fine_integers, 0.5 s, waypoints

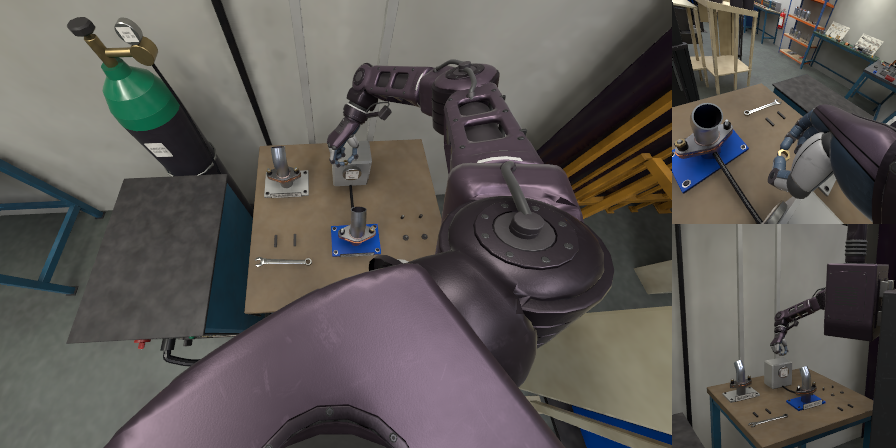R 444 -279 187, -39 4 -92, 11 99 0, 4, tips 15 26 90, 15 48 92, 5 37 57, -8 35 50, -18 34 46. Base. Head -32 66. Camera 102 -35 736, 34 -21 -91, -53 -85 0
44415,-27881,18675,-1486,-27360,-326,415,1484,2573,9044,1531,4786,9188,543,3710,5668,-806,3534,5023,-1826,3368,4600,0,0,0,-5600,11505

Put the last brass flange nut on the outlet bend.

40184,-21799,18370,6807,-26651,1329,124,1384,2773,8944,1575,4439,9035,540,3733,5636,-806,3434,5123,-1810,3366,4612,18,-7,1,-5581,11498
